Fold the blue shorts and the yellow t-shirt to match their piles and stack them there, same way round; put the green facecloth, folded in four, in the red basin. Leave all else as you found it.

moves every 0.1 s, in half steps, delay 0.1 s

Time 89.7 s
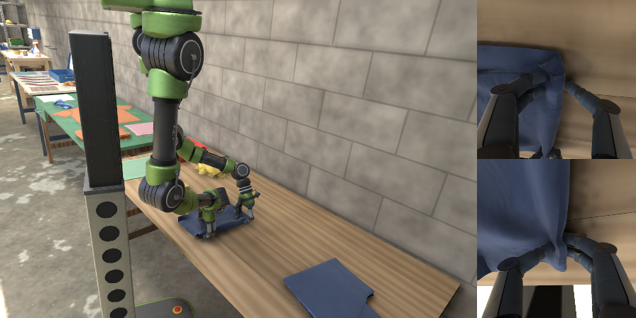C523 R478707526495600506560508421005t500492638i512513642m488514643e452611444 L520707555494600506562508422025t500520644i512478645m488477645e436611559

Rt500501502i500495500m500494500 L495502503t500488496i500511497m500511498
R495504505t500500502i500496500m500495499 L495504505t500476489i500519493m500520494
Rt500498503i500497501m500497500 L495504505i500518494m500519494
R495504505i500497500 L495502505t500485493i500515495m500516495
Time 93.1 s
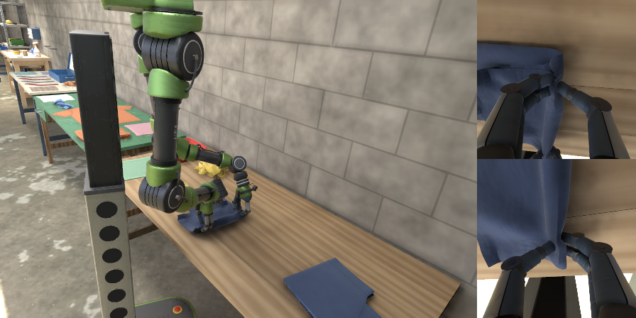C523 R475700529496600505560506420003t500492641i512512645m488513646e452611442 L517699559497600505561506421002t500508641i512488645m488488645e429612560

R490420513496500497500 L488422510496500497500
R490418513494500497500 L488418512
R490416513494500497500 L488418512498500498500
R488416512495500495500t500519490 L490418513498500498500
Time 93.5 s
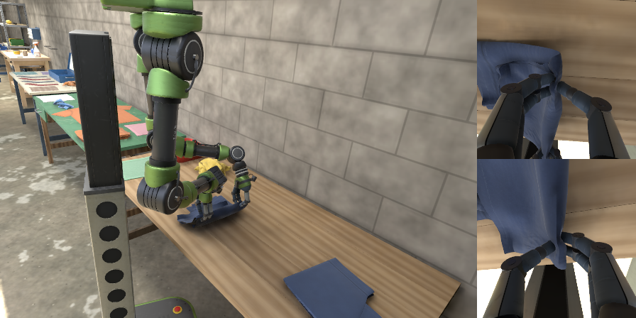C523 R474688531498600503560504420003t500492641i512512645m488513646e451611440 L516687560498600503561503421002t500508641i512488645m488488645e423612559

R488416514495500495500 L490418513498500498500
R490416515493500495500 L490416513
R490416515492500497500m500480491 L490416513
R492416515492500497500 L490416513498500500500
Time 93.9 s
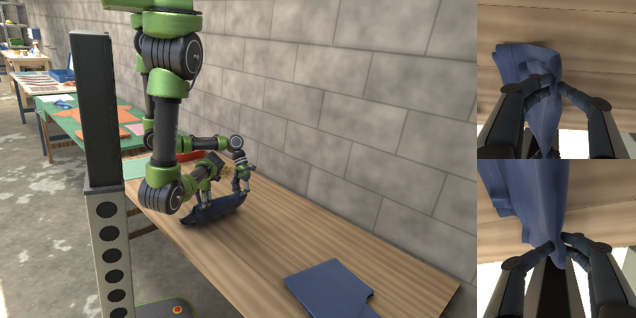C523 R473675533500600500560500420003t500492642i512512645m488512645e452610439 L514675562499600502561502421002t500508641i512488645m488488645e420612558

R492416513492500497500 L492418513
R494416513493500495500 L494418511498500500500
R496416510493500495500 L496418510498500498500
R499416508493500495500 L499418508498500498500
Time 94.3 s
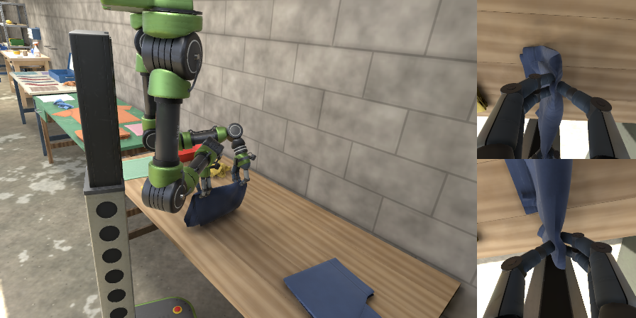C523 R472662536502600496560496420003t500491642i512512645m488512645e454611442 L513662564500600501561501421002t500508641i512488645m488488645e419612558

R503418507493500495500 L503418507496500497500
R507418505493498495500 L507418507
R514418504493498495500 L511418508496498497500
R520418503491496495500 L513418510496496497500
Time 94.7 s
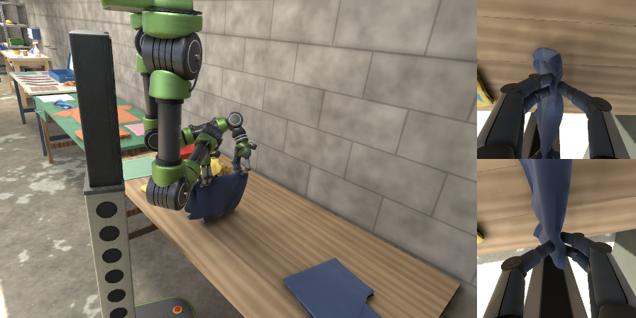C523 R473650537505600492560491421003t500491642i512512645m488512645e456612446 L514650566501600499561499421002t500508641i512488645m488488645e420612559

R522424503491496493500 L515422510496494497500
R522430501491494495500 L515430510496494497500
R520440501493494495500 L515440510496494497500
R518448499495496495500 L515448508
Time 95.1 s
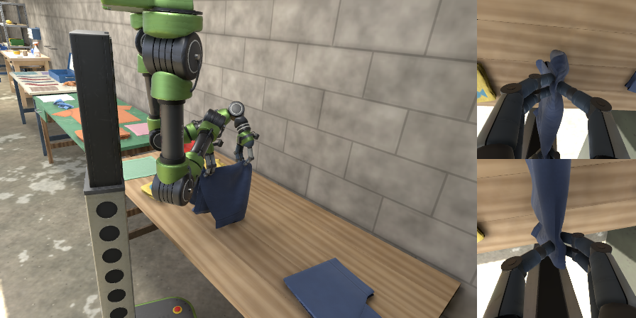C523 R476638537508599488562486423003t500491642i512512645m488512645e458612453 L517638567503600497564496423002t500508641i512489645m488488645e425612560

R514460498495496495500 L511460506498496500500
R510470498 L510468504
R506480499 L504480501
hold
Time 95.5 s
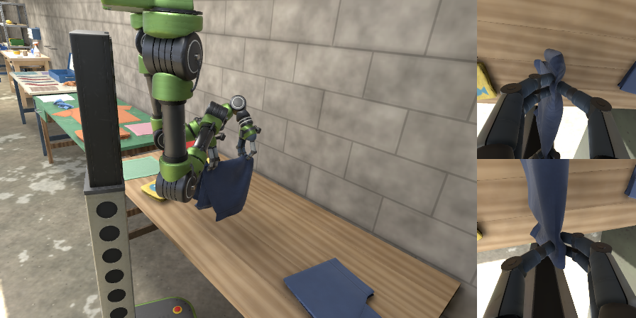C523 R479632537510598486563483425003t500491642i512511645m488512645e459612458 L519632569503600496565495424002t500508641i512489645m488488645e429611561

Lt500481490
hold
L498498498i500518492
hold
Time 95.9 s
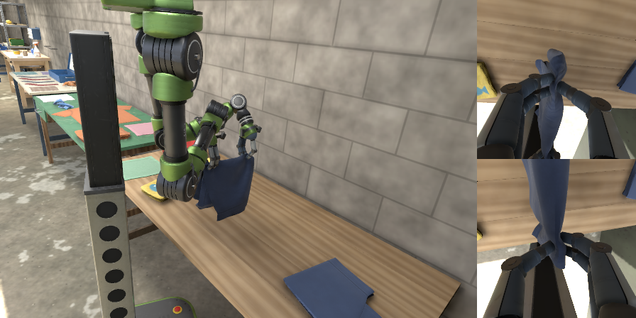C523 R479632537511598486563482425003t500491642i512511645m488512645e460612459 L519632569503600496565495424002t500507641i512488645m488488645e430611562

hold
Lm500518492
hold
hold
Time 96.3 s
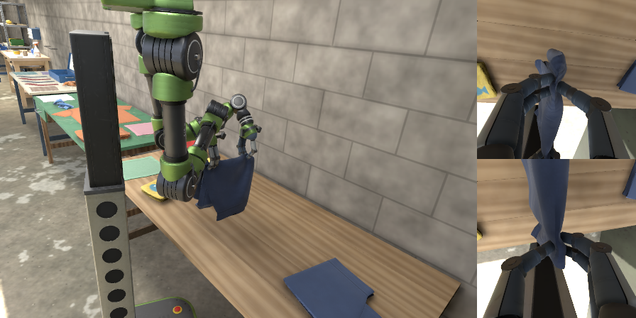C523 R479632537511598486563482425003t500491642i512511645m488512645e460612459 L519632569503600496565495424002t500508641i512489645m488488645e430611561

hold
hold
hold
hold
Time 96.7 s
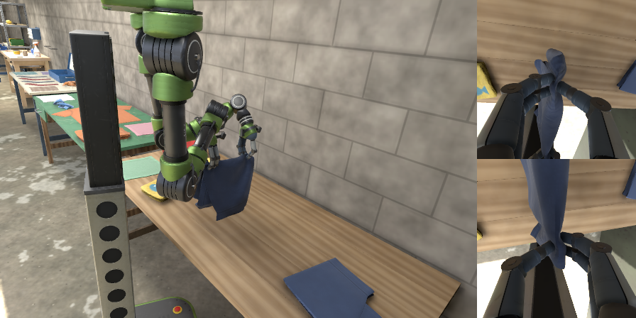C523 R479632537511598486563482425003t500491642i512511645m488512645e460612459 L519632569503600496565495424002t500508641i512489645m488488645e430611562

hold
hold
hold
hold
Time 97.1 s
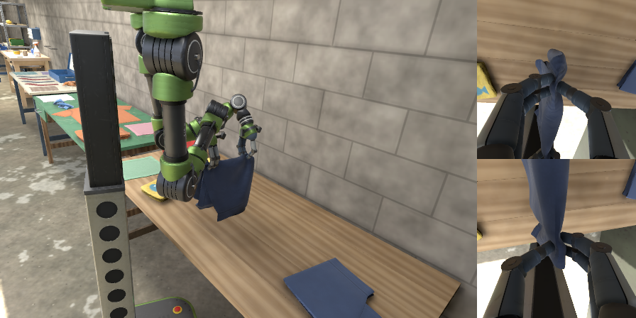C523 R479632537511598486563482425003t500491642i512511645m488512645e460612459 L519632569503600496565495424002t500508641i512489645m488488645e430611562

hold
hold
hold
hold
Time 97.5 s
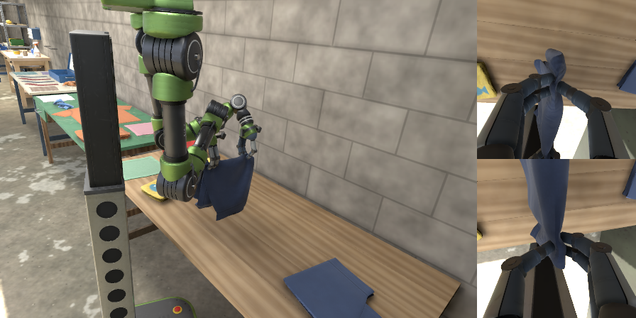C523 R479632537511598486563482425003t500491642i512511645m488512645e460612459 L519632569503600496565495424002t500508641i512489645m488488645e430611562

hold
hold
hold
hold
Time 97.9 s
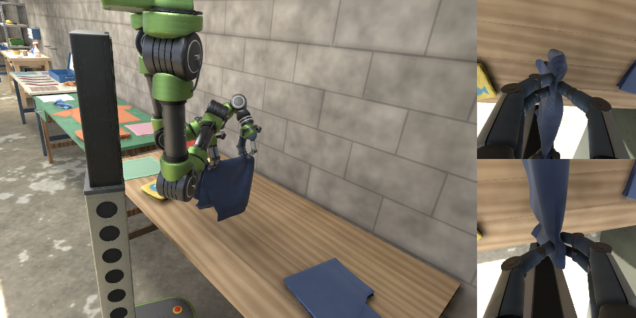C523 R479632537511598486563482425003t500491642i512511645m488512645e460612459 L519632569503600496565495424002t500508641i512489645m488488645e430611562

hold
hold
hold
hold
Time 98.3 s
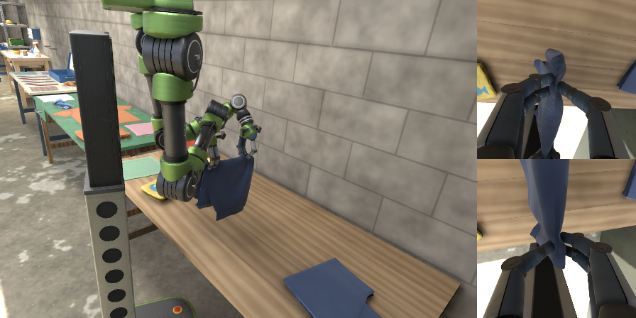C523 R479632537511598486563482425003t500491642i512511645m488512645e460612459 L519632569503600496565495424002t500508641i512489645m488488645e430611562

hold
hold
hold
hold
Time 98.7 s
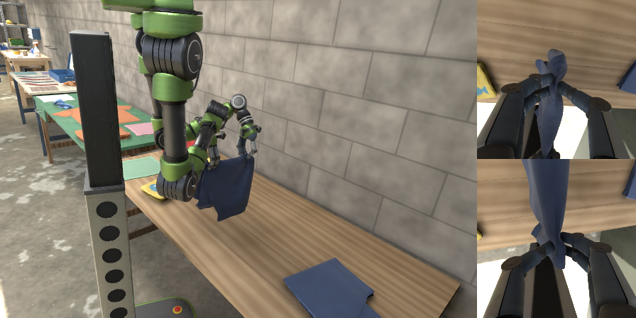C523 R479632537511598486563482425003t500491642i512511645m488512645e460612459 L519632569503600496565495424002t500508641i512489645m488488645e430611562

hold
hold
hold
hold
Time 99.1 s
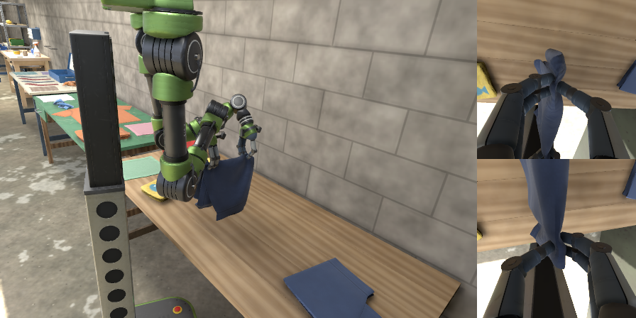C523 R479632537511598486563482425003t500491642i512511645m488512645e460612459 L519632569503600496565495424002t500508641i512489645m488488645e430611562

hold
hold
hold
hold
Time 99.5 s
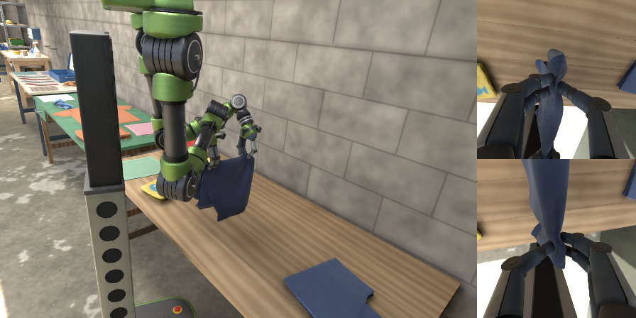C523 R479632537511598486563482425003t500491642i512511645m488512645e460612459 L519632569503600496565495424002t500508641i512489645m488488645e430611562

hold
hold
hold
hold
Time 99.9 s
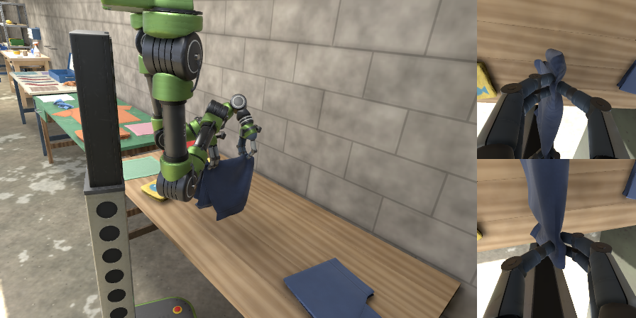C523 R479632537511598486563482425003t500491642i512511645m488512645e460612459 L519632569503600496565495424002t500508641i512489645m488488645e430611562

hold
hold
hold
hold
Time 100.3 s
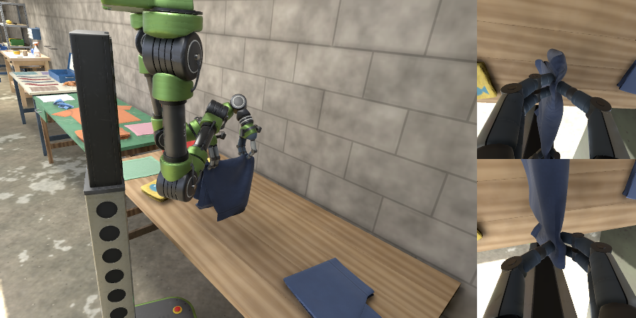C523 R479632537511598486563482425003t500491642i512511645m488512645e460612459 L519632569503600496565495424002t500508641i512489645m488488645e430611562

hold
hold
hold
hold
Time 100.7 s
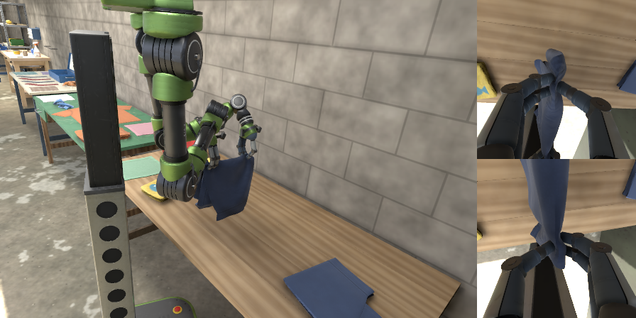C523 R479632537511598486563482425003t500491642i512511645m488512645e460612459 L519632569503600496565495424002t500508641i512489645m488488645e430611562

hold
hold
hold
R502498500 L500498500
R506498503502500500500 L502498500
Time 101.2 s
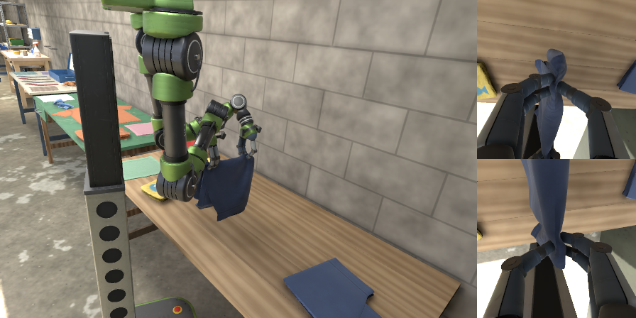C523 R479632537511598486563482425003t500491642i512511645m488512645e460612459 L519632569503600496565495424002t500508641i512489645m488488645e430611562

R509498505 L506498503
R513498508 L510498504
R517498509504500503500 L514498504
R521498511 L515498506
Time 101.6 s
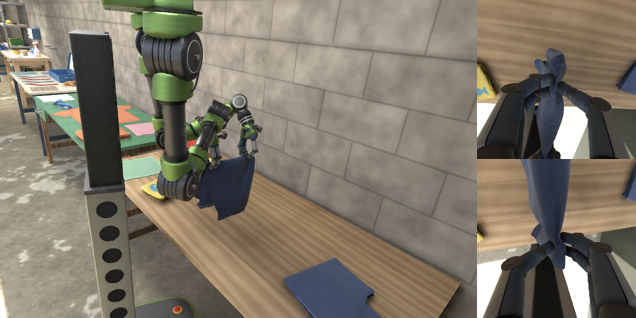C523 R481632538510599486563483424003t500491642i512511645m488512645e460612460 L520632569503600496565495424002t500508641i512489645m488488645e431611562

R524498512504500503500 L517498507
R528496514504500501500 L519496509
R532496515506500501500 L521496509
R534496517 L523496510
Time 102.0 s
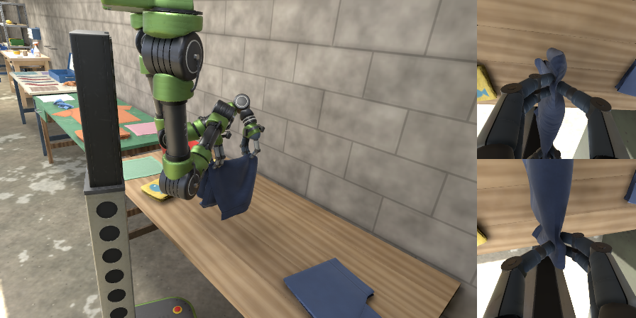C523 R485631541509599488563485424003t500491642i512511645m488512645e461612462 L523632571503600496565495424002t500508641i512489645m488488645e434611563

R538496518506500501500 L526496512
R542496519506500501500 L528496513
R546496519 L532496513502500498500
R550494520506500499500 L534496513
